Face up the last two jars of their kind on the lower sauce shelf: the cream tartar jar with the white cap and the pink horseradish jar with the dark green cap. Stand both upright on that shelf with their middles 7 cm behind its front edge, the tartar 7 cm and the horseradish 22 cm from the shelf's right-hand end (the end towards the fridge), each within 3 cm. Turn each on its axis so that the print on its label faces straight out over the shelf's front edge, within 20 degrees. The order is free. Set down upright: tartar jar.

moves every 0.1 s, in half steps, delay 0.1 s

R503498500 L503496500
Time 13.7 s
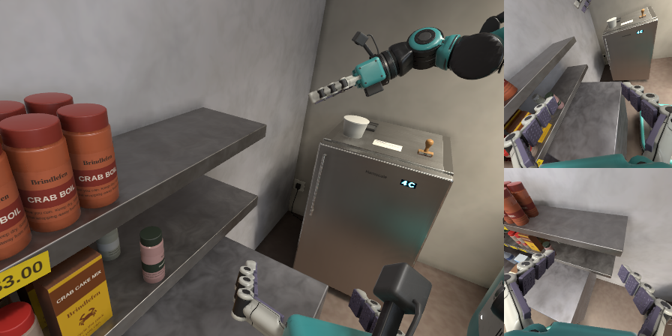C528 R539549429417554512529524593116e655459363 L519573312503538593598517490116e567471270

R503500500 L503500500
R503508500e498510503 L503508500e497512500
R503518500e499522502 L503520500e499524502
R503532500e499538502 L502532501e502538501
R503544500e499548502 L502544501e500548500
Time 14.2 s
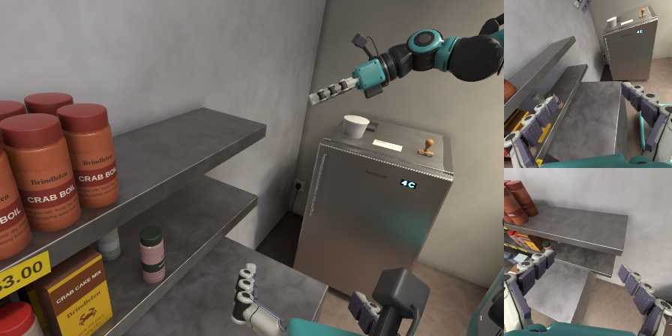C528 R539551429417554512529524593116e655461363 L519575312503538593598517490116e567474270

R503556500e492554507 L503556500e493558499
R502564501e489556511 L503564500e488564496
R502562501e491556508 L503562500e490562497
R502556501e493556505 L503556500e496558499
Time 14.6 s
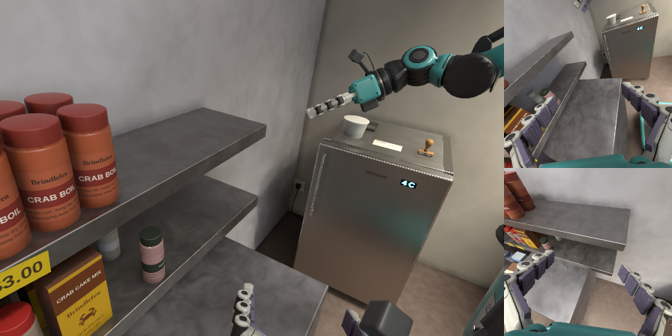C528 R539561429417554512529524593116e654470364 L519585312503538593598517490116e566484270

R504552501e498556503 L503552500e499556502
R506552499e499556502 L503552500e500556500
R504552501e499556502 L503550500e502554501
R503552500e498554503 L502552501e499554502
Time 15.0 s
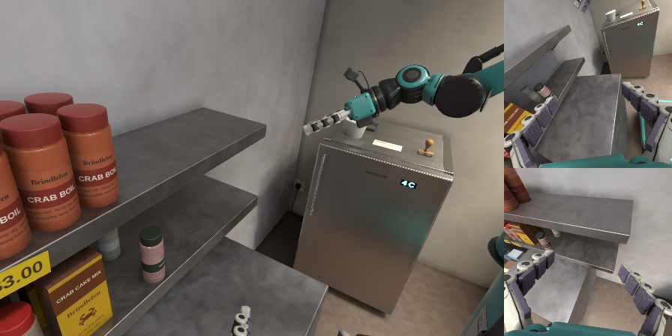C528 R539570429417554512529524593116e654479364 L519594312503538593598517490116e566493269

R502550501e498552503 L502550501e499554502
R503548500e499552502 L502548501e502552501
R503550500e498554503 L503548500e500552500
R503548500e500554500 L503548500e503552502
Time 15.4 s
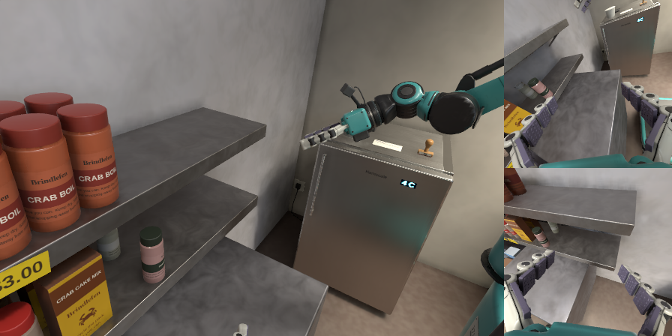C528 R539579429417554512529524593116e654488364 L519603312503538593598517490116e565502270

R503550500e499554502 L503548500e502554501
R503552500e498556503 L503552500e500556500
R503552500e499556502 L503552500e500556500
R503552500e499556502 L503552500e500556500
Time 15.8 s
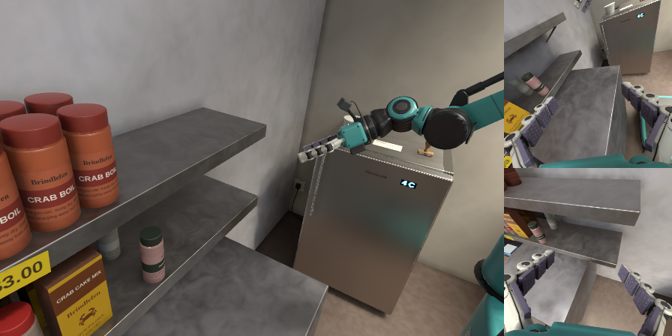C528 R539588429417554512529524593116e654497364 L519612312503538593598517490116e566511270

R502550501e499556502 L502550501e500556500
R502554501e498556503 L502552501e499556502
R503552500e499556502 L502552501e500556500
R503544500e502554497 L503544500e506552502
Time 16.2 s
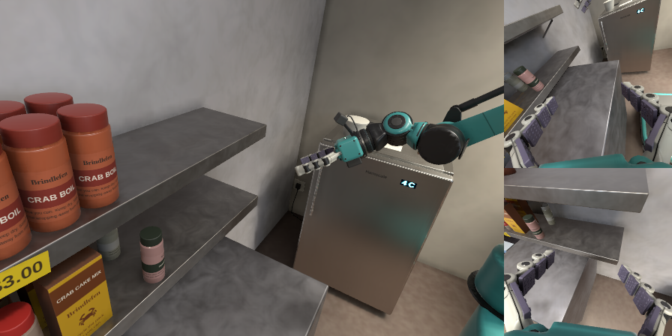C528 R539597429417554512529524593116e654506364 L519621312503538593598517490116e566520270

R503532500e508548493 L503534500e512542504
R503518500e504532495 L503518500e509526505
hold
hold
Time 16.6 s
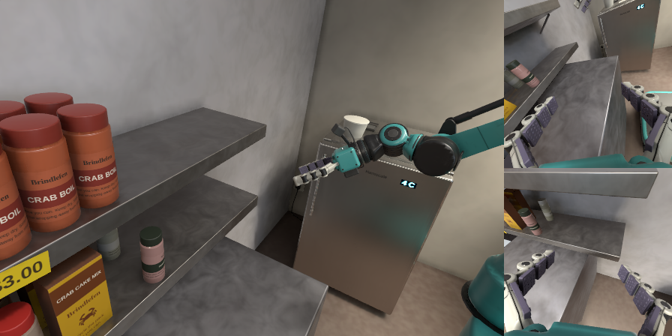C528 R539602429417554512529524593116e655512363 L519626312503538593598517490116e568525270

hold
R497500498500498503460
R467506484503488510460
R433510468506476518460
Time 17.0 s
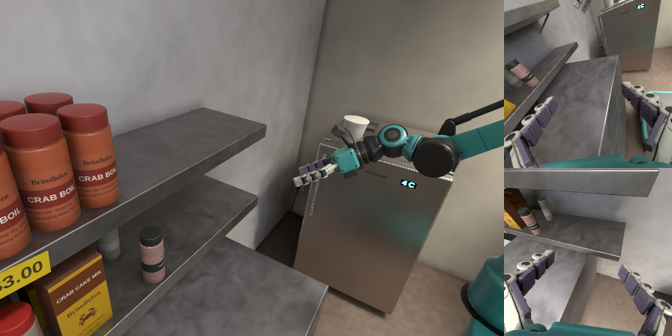C528 R539602429416553512528524593116e654512364 L519626312503538593598517490116e567525270

R406516455510466523500
R395516449510464526461
R393518445511462529500
R389518444511464531500
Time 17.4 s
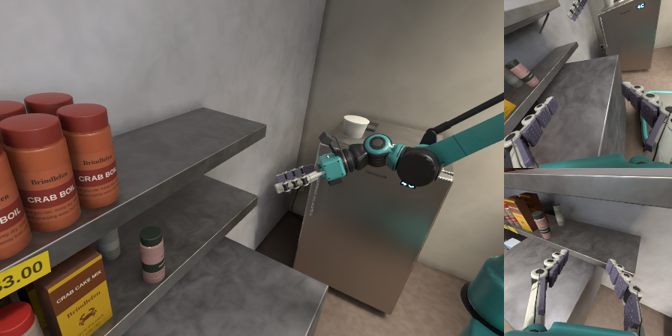C528 R524605422409542499509521597076e639515375 L519627312503538593598517490116e567525270

R383520444511466534500
R378522445510466533500
R374522450508470532500
R372524453508472529500
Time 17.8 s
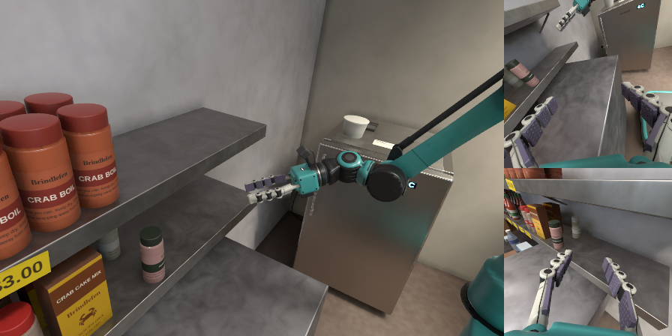C528 R504609413405526483487515598062e619524386 L519627312502538592598517490116e568525270

R369526456507476526500
R368528461506478522500
R369528463504480521500
R369528466504482518500
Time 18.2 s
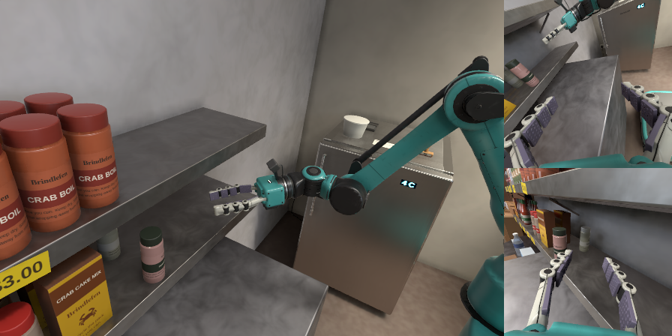C528 R482613406405514471472508596062e602537391 L519627312502538592598517490116e568525270

R368528468504484518500
R367530469502486517500
R367530469502486517500
R374528473503488515500
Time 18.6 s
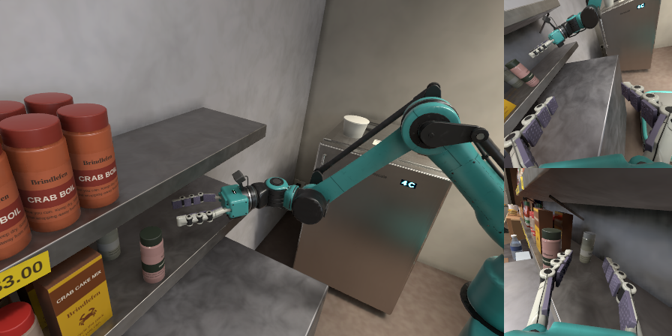C528 R460619401408505462462503593062e587553393 L519627312502538593598517490116e568525270

R411518481501492511500
R453508489
hold
R497496500
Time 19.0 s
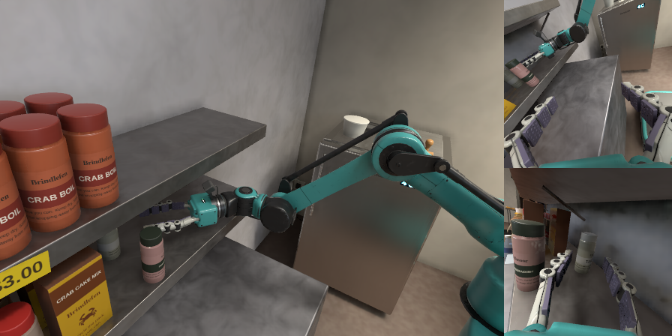C528 R446622397409500458458500591062e581564393 L519627312503538593598517490116e568525270

hold
hold
R468498483
R436500462
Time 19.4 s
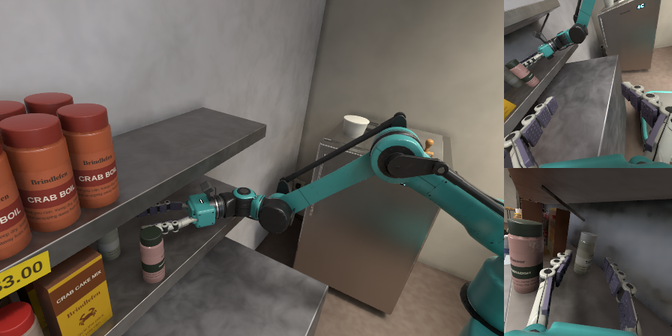C528 R446622397409500458458500591062e581564392 L519627312503538593598517490116e568525270

R409502447
R405504446
R418502456500502500500
R433500465
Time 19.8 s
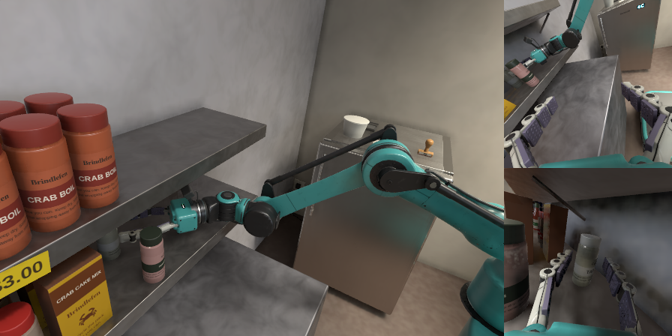C528 R432623390409500458458500591062e575574388 L519627312503538593598517490116e568525270

R459498478
hold
hold
hold
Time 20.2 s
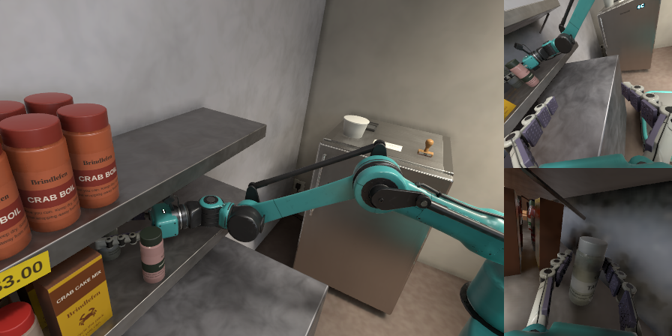C528 R424624386409500458458500591062e573579386 L519627312503538593598517490116e568525270

hold
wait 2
R503494500
R504492501
hold
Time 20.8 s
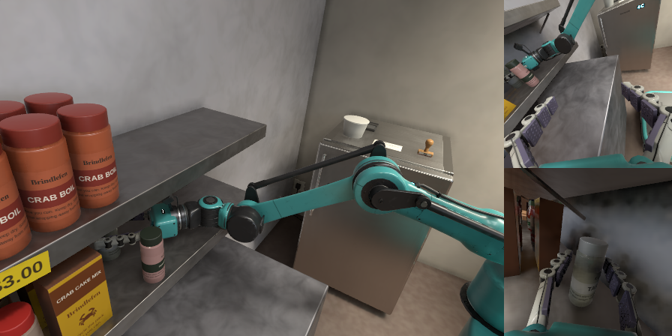C528 R424624386409500459459500591062e573579386 L519627312503538593598517490116e568525270

hold
R502496501
hold
hold
R503496500500500500460
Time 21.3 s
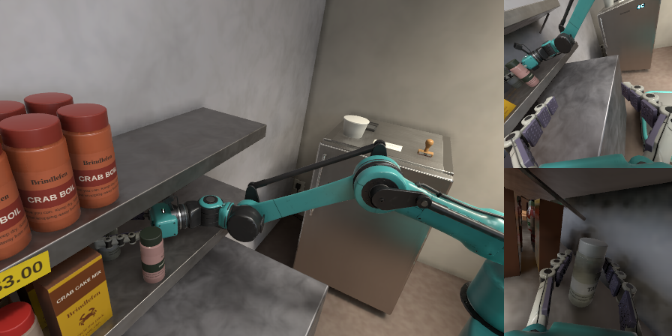C528 R424623386409500459459500591062e573579386 L519627312503538593598517490116e568525270

R503496500500500500460
R503496500500500500460
R502496501500500500460
R502496501500500500490
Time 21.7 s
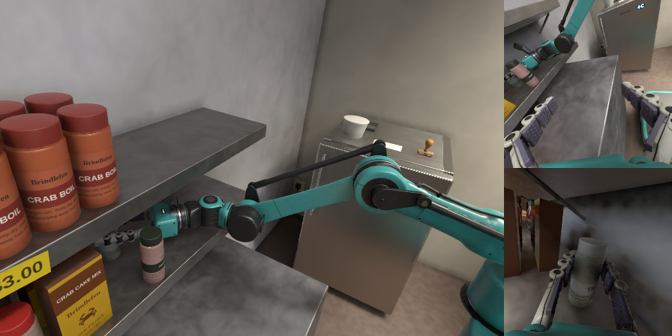C528 R424623386409500459459500591044e573578386 L519627312503538593598517490116e568525270

R502496501500500503490
R503496500500500503490
hold
R503496500500500500500
hold
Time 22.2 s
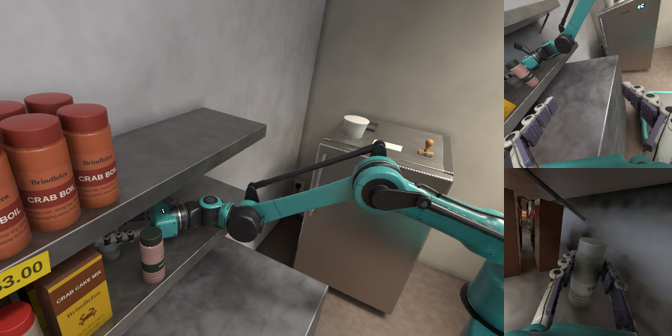C528 R424623386409500459459500591044e573579386 L519627312503538593598517490116e568525270

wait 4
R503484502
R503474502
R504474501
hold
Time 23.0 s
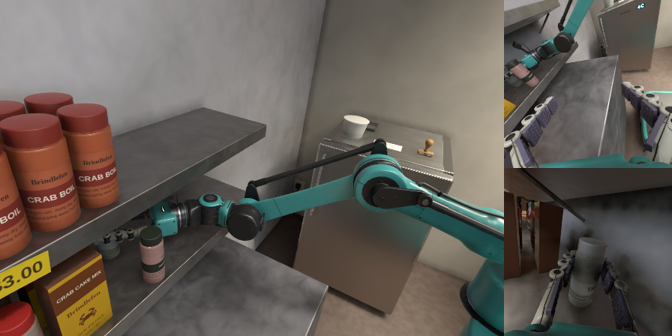C528 R424621386409500459459500591044e574577386 L519627312503538593598517490116e568525270

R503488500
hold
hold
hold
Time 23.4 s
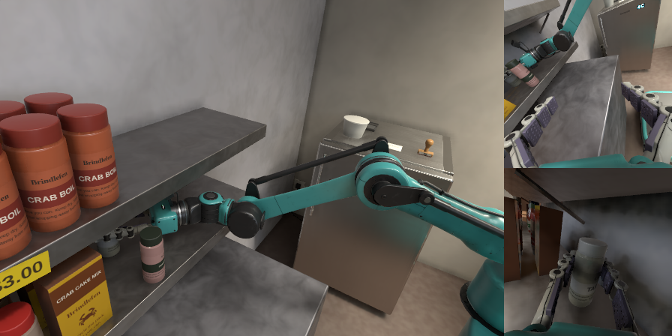C528 R424620386409500459459500591045e574576386 L519627312503538593598517490116e568525270

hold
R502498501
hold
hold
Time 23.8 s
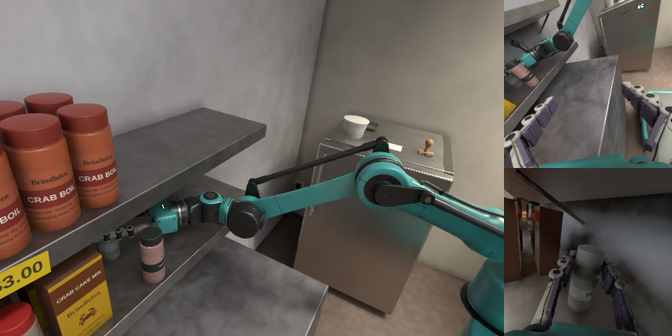C528 R424620386409500459459500591045e574577386 L519627312503538593598517490116e568525270

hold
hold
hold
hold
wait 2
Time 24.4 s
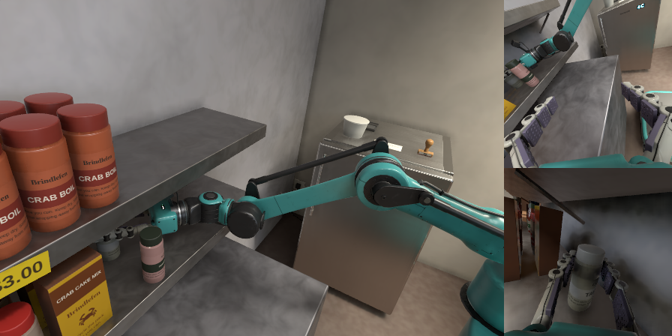C528 R424620386409500459459500591044e574577386 L519627312503538593598517490116e568525270

R513484513500510500500
R523476526500520500500
R539474541500532500500
R549480551500540500500
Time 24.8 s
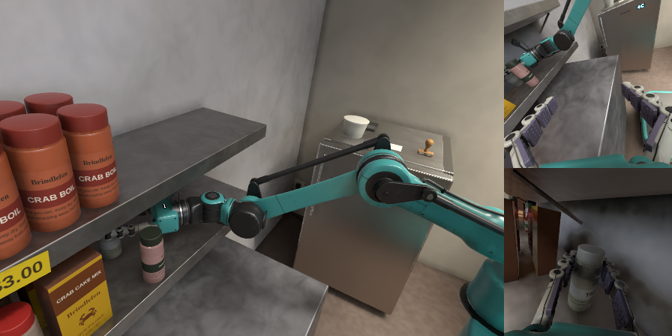C528 R426619389406500465465500594044e576570385 L519627312503538593598517490116e568525270

R557488560500546500500
R559494564500550500500
R562494566500550500500
R564494568500552500500
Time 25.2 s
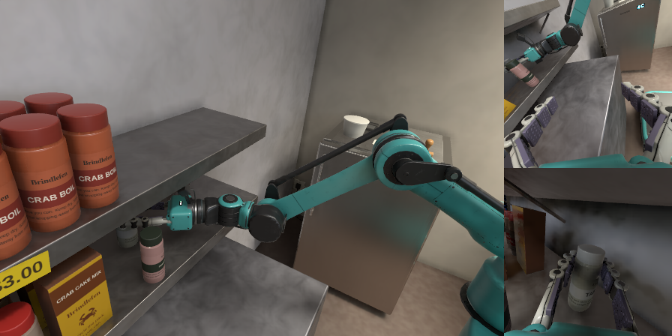C528 R435618398401500489489500599044e580559382 L519627312503538593598517490116e568525270

R563494569500552500500
R563496569500552500500
R563496569500550500500
R564496568499550502500
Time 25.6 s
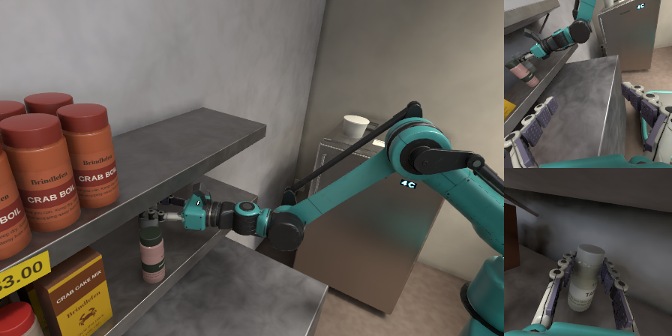C528 R445618409402500518518500598044e583553379 L519627312503538593598517490116e568525270

R565496569499552502500
R565496569500552500500
R564496568500552500500
R565496569500552500500
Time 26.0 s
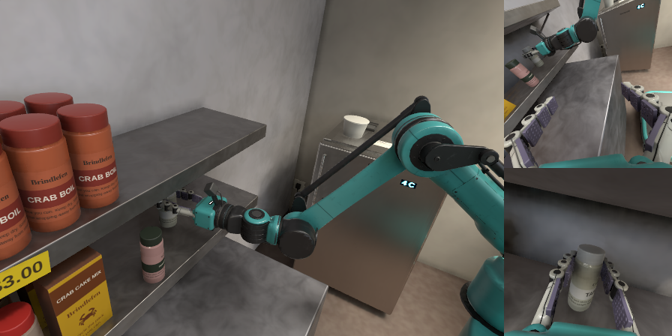C528 R455618420410500544544500590044e584550377 L519627312503538593598517490116e568525270

R564496568500552500500
R565496566500552500500
R564496565500552500500
R562496564502552501500
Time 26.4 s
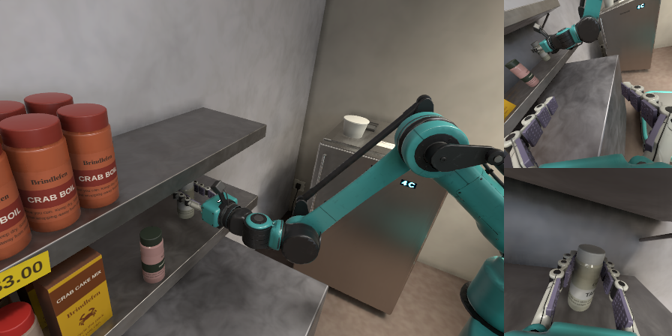C528 R465617431427500568568500573044e584550375 L519627312503538593598517490116e568525270

R562496564502552501500
R562496561500550500500
R562494561500550500500
R560496560500552500500
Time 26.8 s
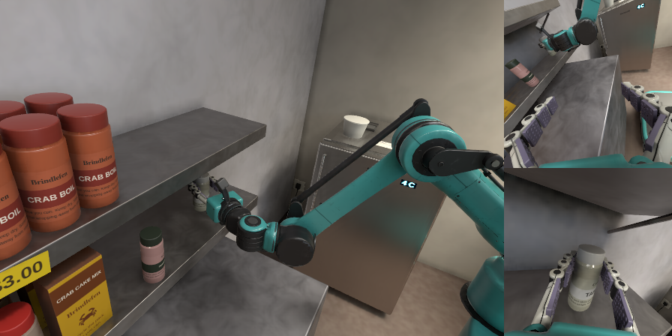C528 R475617441448500586586500552044e582552374 L519627312503538593598517490116e568525270

R558496558500552500500
R557496557500552500500
R557496554502552501500
R557496554502552501500
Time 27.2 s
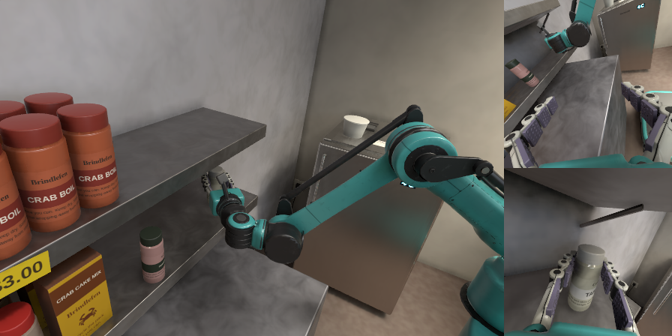C528 R484617450475500597597499525044e580557375 L519627312503538593598517490116e568525270

R555496553502552501500
R553496549500548500500
R539496535500534500500
hold
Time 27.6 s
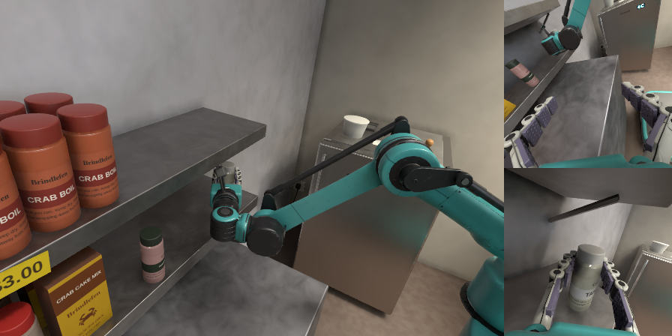C528 R493618459503500600600500497044e577564378 L519627312503538593598517490116e568525270

hold
hold
hold
hold
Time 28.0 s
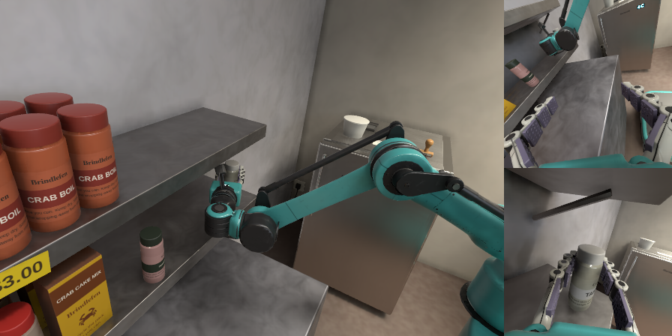C528 R494618460508500600600500492044e576565379 L519627312503538593598517490116e568525270

hold
R503502500
R503510500
R503514500
R503512500
R503506500
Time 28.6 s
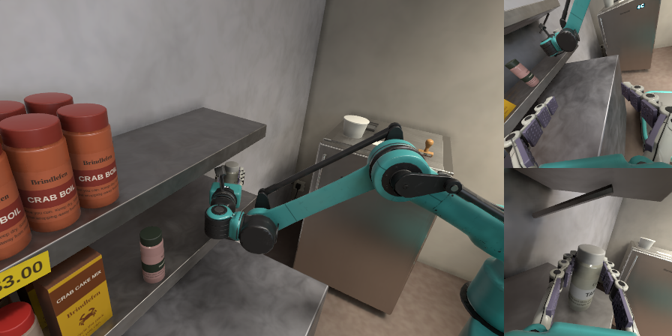C528 R494620460508500600600500492044e576566379 L519627312503538593598517490116e568525270

hold
hold
hold
R502498501500500500536
hold
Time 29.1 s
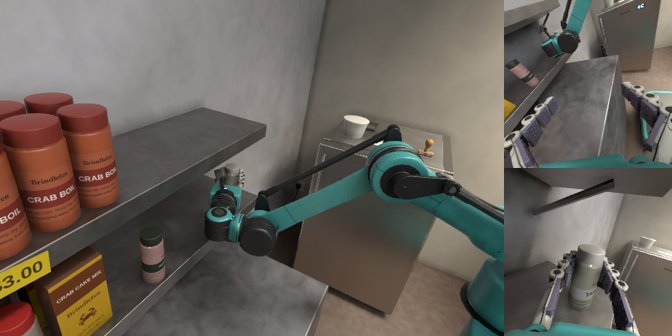C528 R494620460508500600600500492044e575567379 L519627312503538593598517490116e568525270

hold
hold
hold
hold
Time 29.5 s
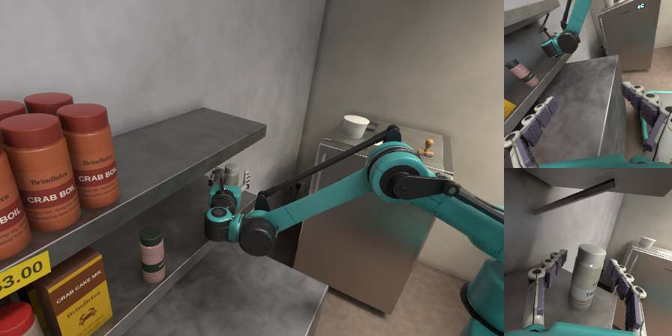C528 R494621460508500600600499492080e575567379 L519627312503538593598517490116e568525270

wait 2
R501500463
R496502424
R492502387499494502500
R489502372499486502500
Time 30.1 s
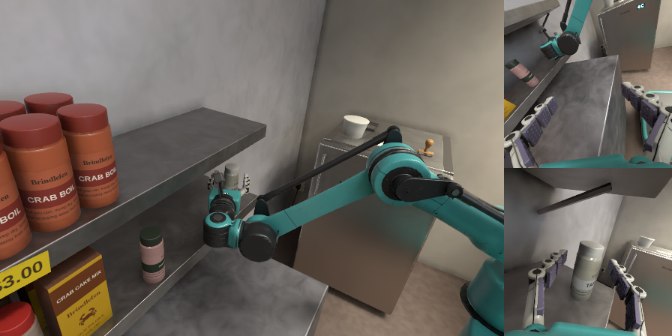C528 R493621450507500600600500493080e575566374 L519627312503538593598517490116e568525270

R487502373499474502500
R485500379500464500500
R485498389500456500500
R483496398500454500500
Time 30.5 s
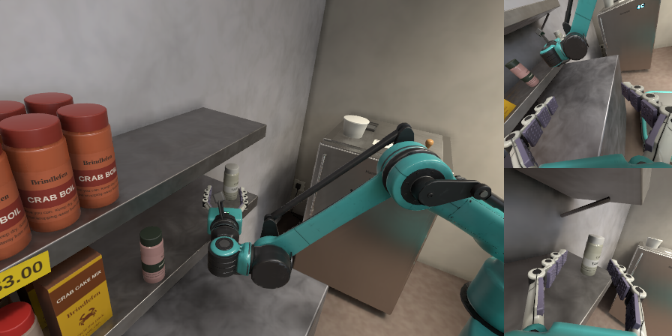C528 R490622430489500599599500511080e577560365 L519627312503538593598517490116e568525270

R484496404500452500500
R483496408500452500500
R483496411500452500500
R485496412500452500500
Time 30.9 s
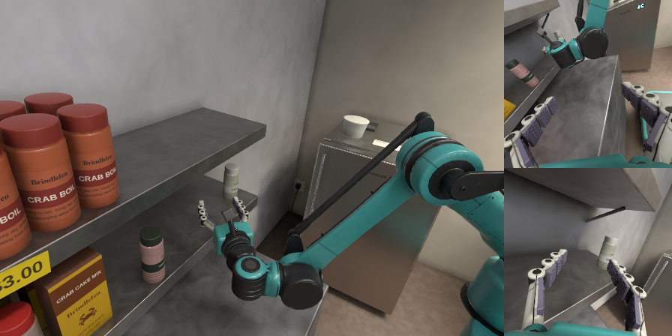C528 R487622415462500593593500538080e581553359 L519627312503538593598517490116e568525270

R485496412499452502500
R483496411499452502500
R483496411500452500500
R482496410500452500500
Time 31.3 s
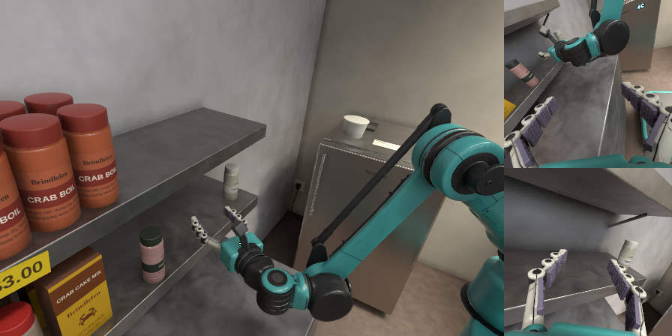C528 R484622400439500579579500561080e585548355 L519627312503538593598517490116e568525270

R483496408500452500500
R483496405500452500500
R484496404500452500500
R484494401500450500500
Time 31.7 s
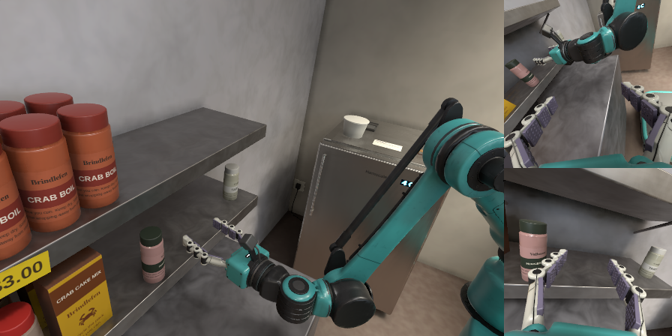C528 R481622385420500560560500580080e587545353 L519627312503538593598517490116e568525270

R484494401500450500500
R485496405498454499500
R490496431498466499500
hold
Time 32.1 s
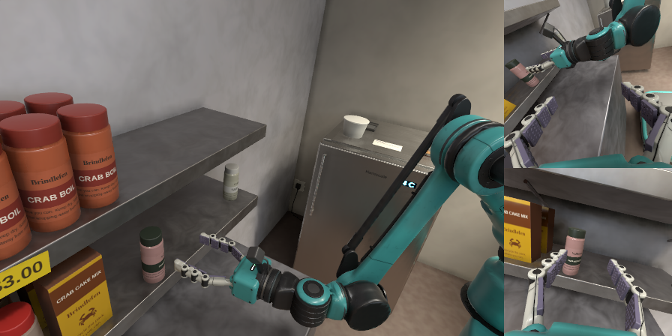C528 R478621369408500538538500592080e589544352 L519627312503538593598517490116e568525270

hold
hold
hold
hold
R462500503
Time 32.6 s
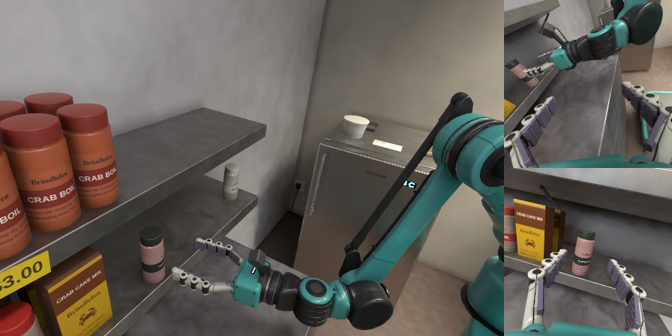C528 R478621368406500535535500594080e589543353 L519627312503538593598517490116e568525270

R424502506
R396504516
R395504524
R409504528
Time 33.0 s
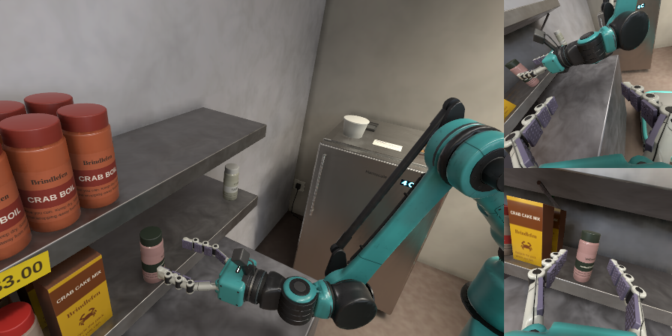C528 R466622369406501535535500594080e585548354 L519627312503538593598517490116e568525270

R428502527
R455500518
hold
hold
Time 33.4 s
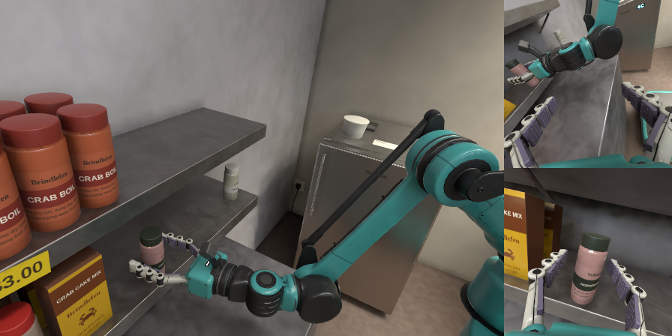C528 R454623373406501535535500594080e582553356 L519627312503538593598517490116e568525270

R500496503
hold
hold
hold
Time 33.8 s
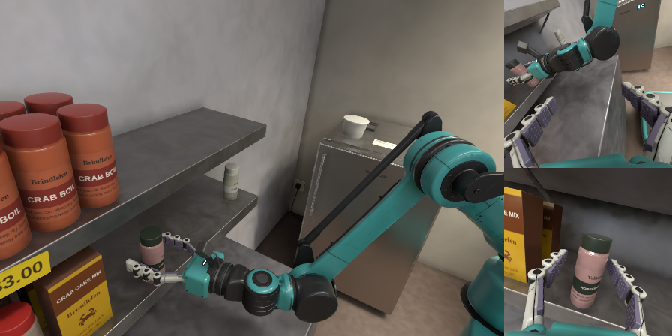C528 R454623373406501535535500594080e581553356 L519627312503538593598517490116e568525270

R503496500502500501460
R503496500502500501460
R503496500500500500460
R502496501500500500460
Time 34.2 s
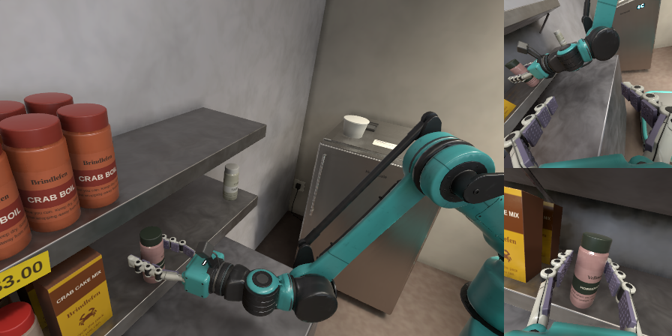C528 R454623373406500535535500594044e581553356 L519627312503538593598517490116e568525270

R502496501500500500490
R502496501499500502490
R502496501499500502490
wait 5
R503484500
R503476500
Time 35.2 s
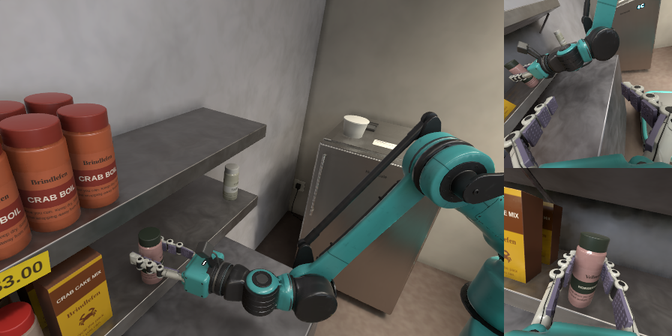C528 R453623373406500535535500594044e581553356 L519627312503538593598517490116e568525270

R504474501
R504482501
hold
hold
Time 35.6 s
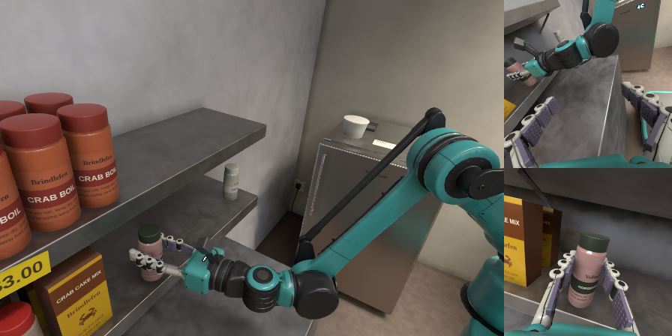C528 R454621373406500535535500594044e583551356 L519627312503538593598517490116e568525270

hold
R510494520500506500500
R518492542500514500500
R527494572500526500500
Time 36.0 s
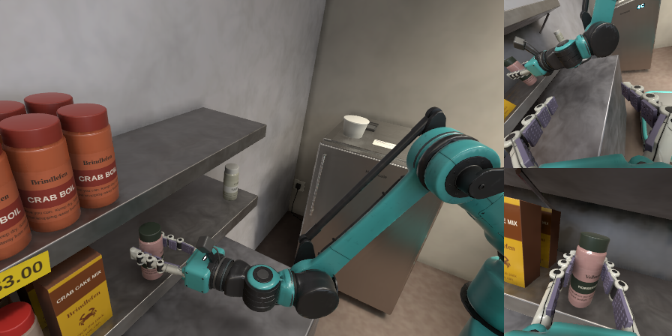C528 R454620375407500538538500593044e583551357 L519627312503538593598517490116e568525270

R536494594500534500500
R542496609500542500500
R546496620500546500500
R548496624500548500500
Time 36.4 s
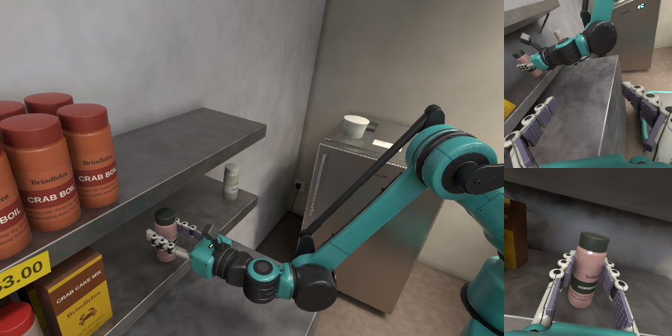C528 R460620392417500556556500583044e583551359 L519627312503538593598517490116e568525270

R550496625500548500500
R551494623500550500500
R549494622500550500500
R548496621500550500500
